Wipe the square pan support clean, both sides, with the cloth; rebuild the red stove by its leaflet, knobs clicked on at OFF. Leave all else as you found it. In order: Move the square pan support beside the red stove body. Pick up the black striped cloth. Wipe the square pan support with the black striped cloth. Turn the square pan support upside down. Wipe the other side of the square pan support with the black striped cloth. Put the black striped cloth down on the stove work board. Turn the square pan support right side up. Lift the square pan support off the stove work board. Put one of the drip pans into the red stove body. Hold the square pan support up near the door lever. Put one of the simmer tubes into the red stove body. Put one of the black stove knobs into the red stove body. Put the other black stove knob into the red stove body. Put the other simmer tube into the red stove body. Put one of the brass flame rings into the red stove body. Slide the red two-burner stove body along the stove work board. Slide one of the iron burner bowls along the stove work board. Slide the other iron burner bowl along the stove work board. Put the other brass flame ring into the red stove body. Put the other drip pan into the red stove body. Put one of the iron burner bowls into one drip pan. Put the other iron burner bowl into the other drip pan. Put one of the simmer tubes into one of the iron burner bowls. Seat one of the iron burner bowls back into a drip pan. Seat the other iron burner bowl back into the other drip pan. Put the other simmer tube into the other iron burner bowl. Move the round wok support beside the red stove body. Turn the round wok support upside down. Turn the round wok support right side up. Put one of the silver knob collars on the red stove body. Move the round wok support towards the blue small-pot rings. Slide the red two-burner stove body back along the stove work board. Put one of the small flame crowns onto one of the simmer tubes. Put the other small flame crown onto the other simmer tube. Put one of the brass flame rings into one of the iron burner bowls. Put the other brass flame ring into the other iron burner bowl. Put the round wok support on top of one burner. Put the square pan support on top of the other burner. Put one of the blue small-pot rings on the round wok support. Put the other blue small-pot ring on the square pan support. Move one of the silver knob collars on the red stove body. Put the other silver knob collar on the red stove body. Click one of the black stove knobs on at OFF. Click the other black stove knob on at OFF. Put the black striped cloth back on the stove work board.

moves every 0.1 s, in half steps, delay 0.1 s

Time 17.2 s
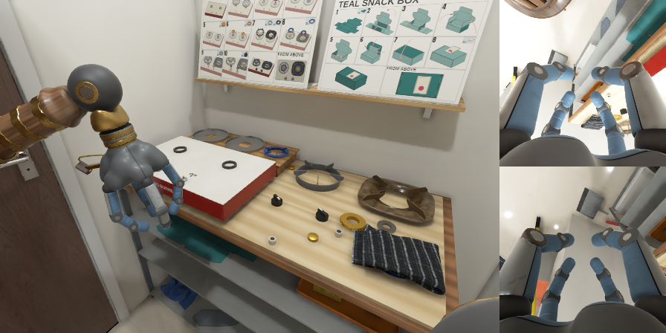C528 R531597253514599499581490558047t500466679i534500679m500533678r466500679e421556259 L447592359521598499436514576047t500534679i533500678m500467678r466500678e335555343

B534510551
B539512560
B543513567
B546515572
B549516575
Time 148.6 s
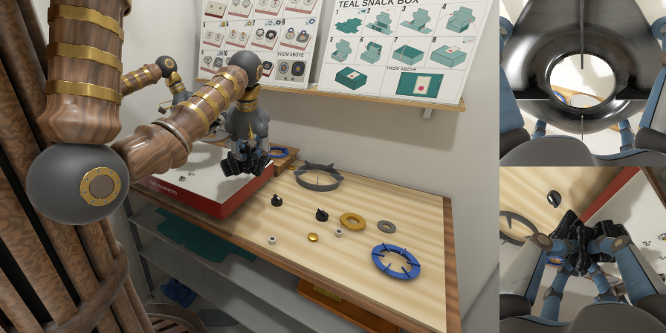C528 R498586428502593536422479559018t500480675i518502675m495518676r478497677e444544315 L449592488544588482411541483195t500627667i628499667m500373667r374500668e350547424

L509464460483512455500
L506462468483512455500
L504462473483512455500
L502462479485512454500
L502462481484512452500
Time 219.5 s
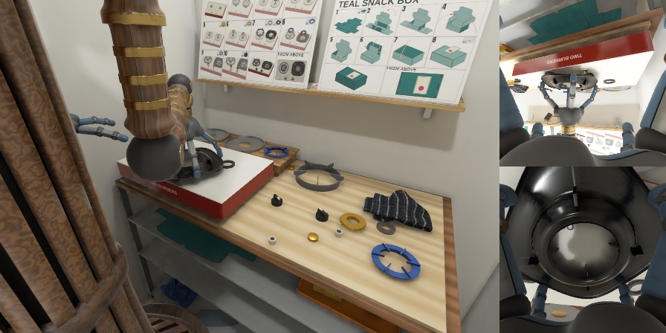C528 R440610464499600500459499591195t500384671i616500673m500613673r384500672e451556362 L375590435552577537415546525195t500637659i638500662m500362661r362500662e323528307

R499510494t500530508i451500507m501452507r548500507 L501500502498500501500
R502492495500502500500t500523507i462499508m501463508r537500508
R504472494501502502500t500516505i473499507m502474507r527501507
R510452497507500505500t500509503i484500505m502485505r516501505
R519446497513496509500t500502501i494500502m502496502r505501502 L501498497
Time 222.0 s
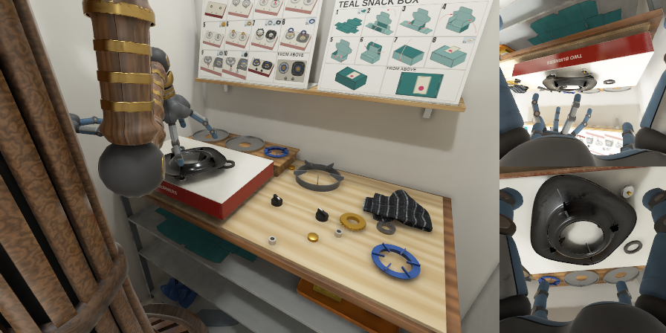C528 R436588458511597522485480597195t500380673i619500673m500620673r381500673e447555346 L375590435552577537415546525195t500637659i638500662m500362661r362500662e323528307

hold
hold
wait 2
Ri501500500r499500500
Rt500502501i506500498m500498501r494500498
Rt500505503i513500494m500495503r487500494
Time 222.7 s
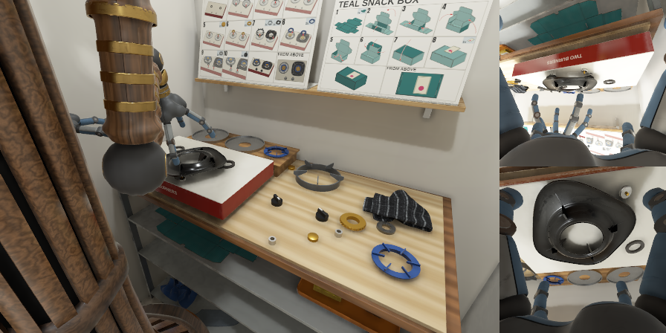C528 R435588457514597520488481597195t500380673i620500673m500620673r380500673e447555348 L375590435552577537415546525195t500637659i638500662m500362661r362500662e323528307

Rt500508505i516500491m500492505r484500491
Rt500508505i518500488m500492505r481500488
Rt500505503i511500493r489500492
Rr494500495
Ri504500497r496500497
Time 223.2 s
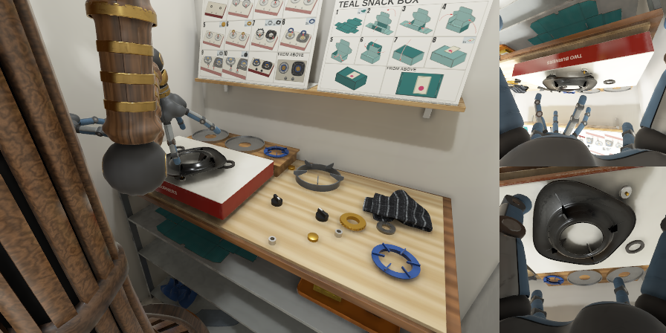C528 R435588457514597520488481597195t500390679i643500660m500611678r358500661e447555348 L375590435552577537415546525195t500637659i638500662m500362661r362500662e323528307

Rr497500498
R499500498t500504500m500496500r498500498
R496500497500504500500t500509500m500490500
R495502498501512502500t500511500i501500499m500488500
R492504497501520502500t500510500m500489500r499500500
R488508495504526503500t500507500m500489500
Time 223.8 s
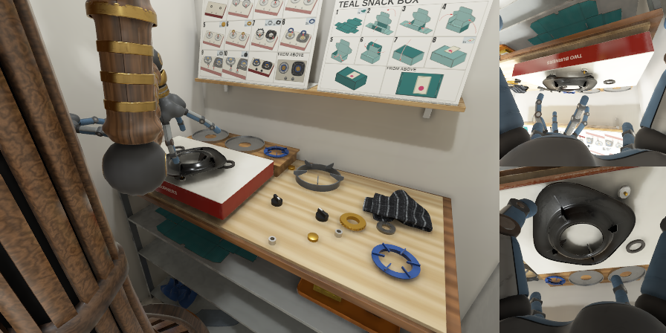C528 R434588457514597520492481598182t500399679i645500658m500600679r355500657e447555348 L375590435552577537415546525195t500637659i638500662m500362661r362500662e323528307

R485508492505532504500t500505500m500489500
R485508492505538504500t500505500m500489500
R483508493505540504500t500506500m500489500
R483508493505540504500t500507500m500488500
R483510493505540504500t500508500m500488500
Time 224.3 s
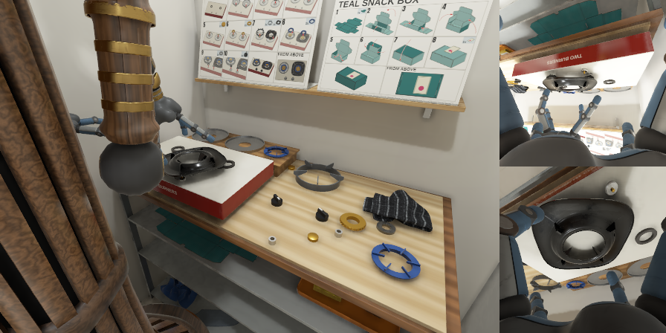C528 R430590456517597519524477594154t500410679i646500657m500584679r354500658e446555348 L375590435552577537415546525195t500637659i638500662m500362661r362500662e323528307

R483510493505540504500t500508500m500488500
R484508495505540504500t500508500m500488500
R483508493505540506500t500508500m500488500
R483508493505540506500t500508500m500488500
R483510493505538504500t500508500m500488500
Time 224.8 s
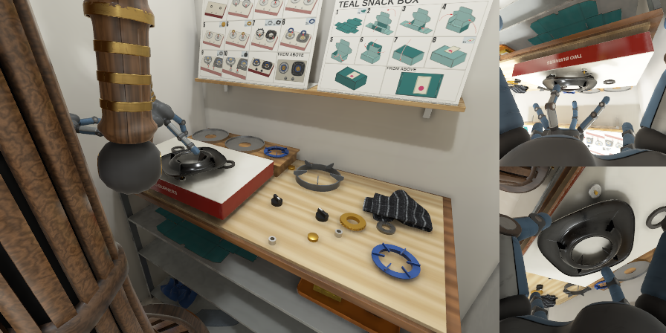C528 R426593454520597516559475577123t500423679i646500657m500565679r354500658e444555349 L375590435552577537415546525195t500637659i638500662m500362661r362500662e323528307

R486510494505534504500t500510500m500489500
R488512495504528503500t500511500m500494500
R491514496504520503500t500512500m500496500
R495516498501514502500t500513500
R496516497t500502499m500496499
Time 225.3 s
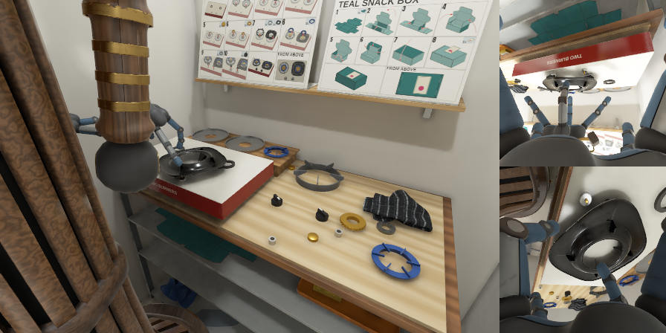C528 R422596453521597514580475555094t500439679i646500657m500552679r354500658e443555349 L375590435552577537415546525195t500637659i638500662m500362661r362500662e323528307

R499514498t500511496i496500504m500482494r503500502
R502510499t500505500i500499500m500501500r500500499
R502506499t500509499i498500502m500493498r501500501
Rt500499502i502500498m500509503r498500498
Rt500498501
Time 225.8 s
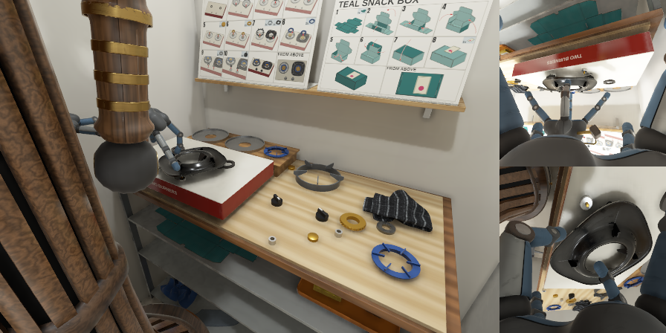C528 R421600453521597513581475553074t500451678i645500659m500545677r355500658e442555349 L375590435552577537415546525195t500637659i638500662m500362661r362500662e323528307

hold
Rr495500496
Rr495500496
Rm500501500
R502502499
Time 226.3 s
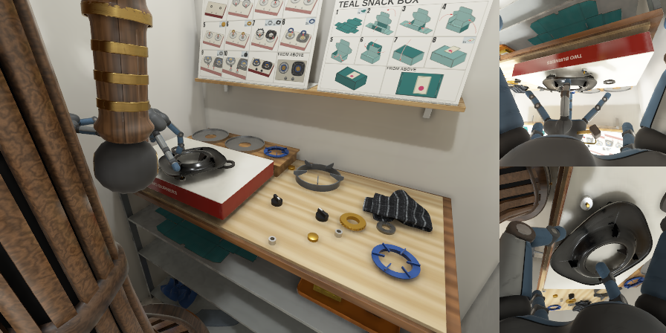C528 R421600453521597513581475553081t500449679i646500657m500550679r356500660e442555349 L375590435552577537415546525195t500637659i638500662m500362661r362500662e323528307

R501504502500502500500
R501508502499504498500
R501516506496506497500
R502522508496508497500
R504524507496508497500
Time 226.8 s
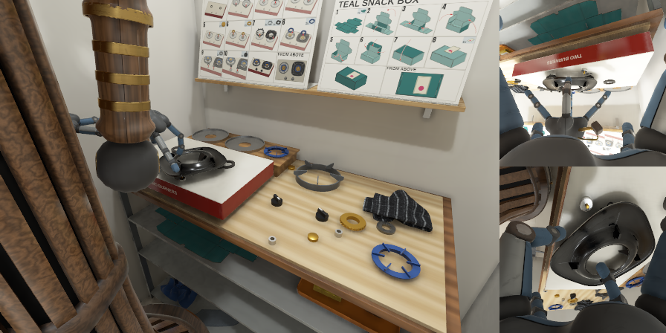C528 R421602453523597511582475551082t500449679i646500657m500551679r354500658e443555351 L375590435552577537415546525195t500637659i638500662m500362661r362500662e323528307

R505524504
R506522504
R506518499500500500500
R504512500
R503506501
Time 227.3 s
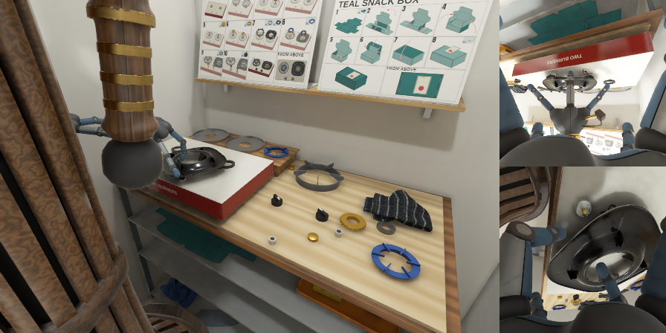C528 R422608455525597508584475548082t500449679i646500657m500551679r354500658e443555353 L375590435552577537415546525195t500637659i638500662m500362661r362500662e323528307

R502502499
hold
Rt500504500m500496500
Rt500505500m500495500
Rt500505500m500495500
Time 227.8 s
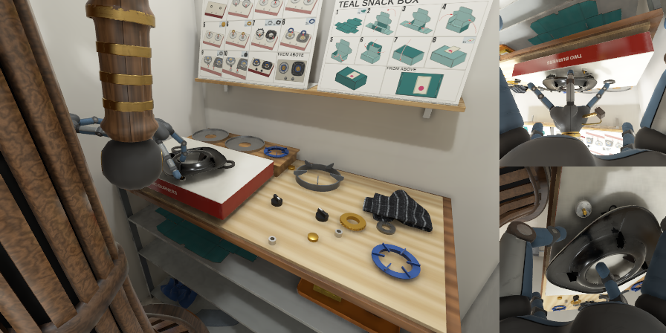C528 R423609455525597508584474548078t500451679i646500657m500549679r354500658e443555353 L375590435552577537415546525195t500637659i638500662m500362661r362500662e323528307

Rt500505500m500495500
Rt500505500m500495500
Rt500505500m500495500
Rt500505500m500495500
Rt500505500m500494500
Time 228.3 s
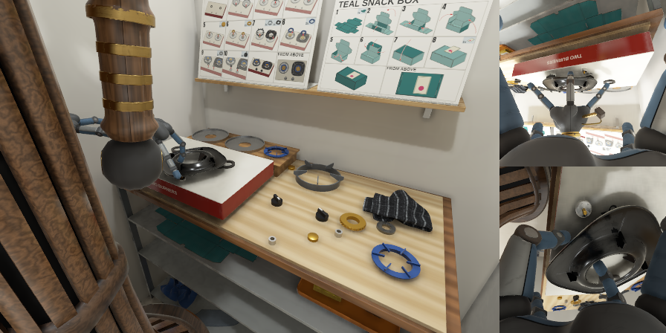C528 R423609455525597508584474548063t500459679i646500657m500542679r354500658e443555353 L375590435552577537415546525195t500637659i638500662m500362661r362500662e323528307

Rt500510496i498500502m500485494r501500501
Rt500524488i493500506m500464481r504500503
Rt500536477i493500506m500448464r508500507
Rt500531480i492500506m500455468r508500506
Rt500518490i492500506m500477485r508500506
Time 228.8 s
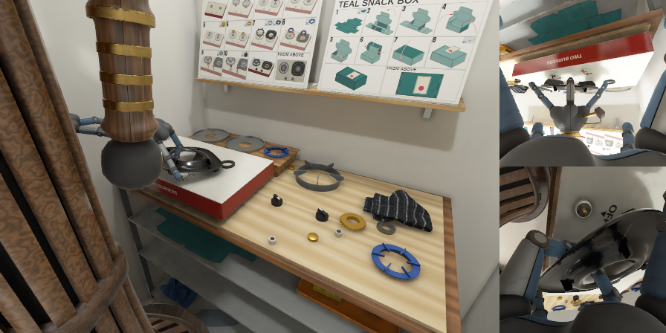C528 R423609455524597508584475548000t500489664i640500662m500504658r359500662e443555353 L375590435552577537415546525195t500637659i638500662m500362661r362500662e323528307

Rt500511496i492500506m500487495r508500506
Rt500514494i492500505m500484492r508500505
Rt500520490i492500505m500478487r508500505
R502498499t500523487i492500505m500476484r508500505
R502494499t500526484i492500505m500473479r508500505
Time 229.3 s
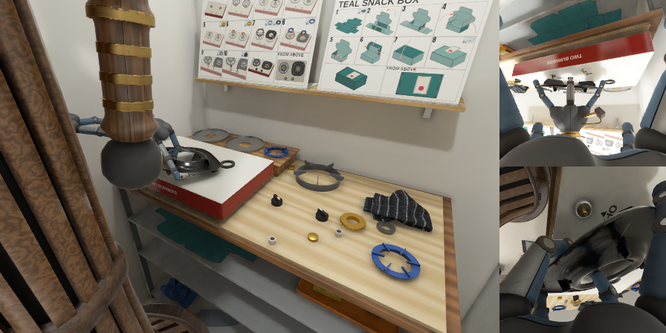C528 R423609455525597509584474548000t500489671i630500670m500502665r372500671e443555353 L375590435552577537415546525195t500637659i638500662m500362661r362500662e323528307

R502488499t500529481i492500505m500469475r508500504
R502480499t500530479i491500505m500467472r506500503
R502476499t500530477m500465469r506500503
R499474498t500532475m500463466r508500504
R499474498i491500505m501462464
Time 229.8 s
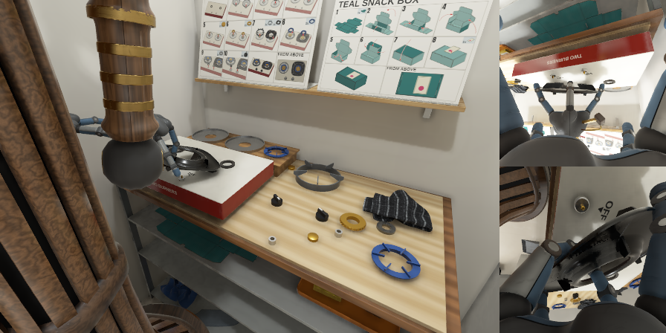C528 R423605455525597509584474548000t500491675i628500671m500502669r374500672e443555353 L375590435552577537415546525195t500637659i638500662m500362661r362500662e323528307

R500478500t500533473
R502486499t500533472m501461462r509501504
R502492499m500461461
Rt500533471m500460460
Rr507502504
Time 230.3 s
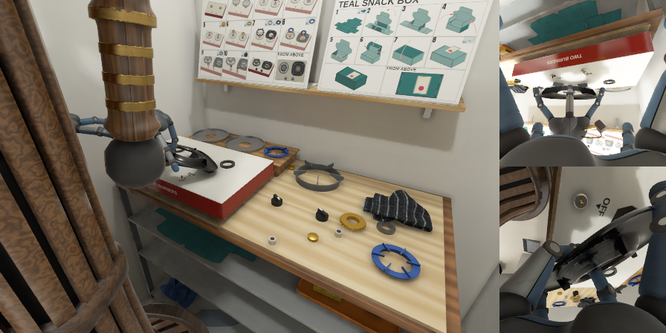C528 R423601455524597508584475548000t500492676i628498671m500503671r376498672e444556355 L375590435552577537415546525195t500637659i638500662m500362661r362500662e323528307

Rr506502503
R499496498 Lt500496504i496500502m500505502r505500502
R501492497m501460459 Lt500490509i489500506m500511506r511500506
R501486497502500499500t500533472m500462464 Lt500488510i487500508m500513508r512500507
R502478499504502503500r506502503 Lt500490508i488500507m500512508r512500507
R502468499506502504500 Lt500490507i490500506m500510506r510500506
R504464498506500504500r506502503 Lt500491507i488500508m500512508r512500508
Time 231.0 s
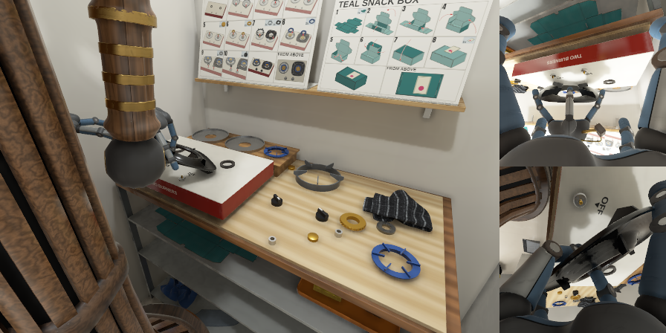C528 R423599455523597509584475547000t500492676i627498671m500503671r375498672e444556355 L375590435552577537415546525195t500625669i625500669m500375669r374500669e323528307

Rr505502503 Lt500491505i489500507m500512507r511500507
R501492497 Lt500491505i489500506m500512506r511500506
Lt500492503i488500503m500512503r512500503
R502500499500500500500t500532472m501462463 Lt500494502i489500501m500510501r511500501
Rt500531472m501463463 Lt500494500i489500500m500511500r511500500
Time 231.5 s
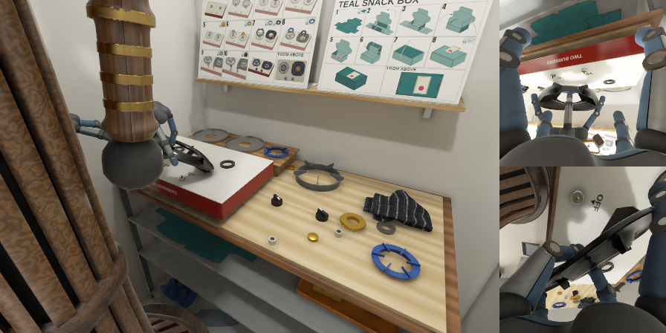C528 R423594455521597512585476547000t500492676i627498671m499503671r374498671e443555353 L375590435552577537415546525195t500610678i608500679m500392679r391500678e323528307

Rm501464463 Lt500495500i488500500m500512500r512500500
Rt500530472 Lt500494500i488500500m500512500r513500500
Rt500529473m500465464 Lt500490500i488500500m500512500r513500500
Rt500527475m500468467r508502504 Lt500489500i488500500m500512500r513500500
Rt500522481m500475476r509502504 Lt500490500i488500500m500512500r513500500
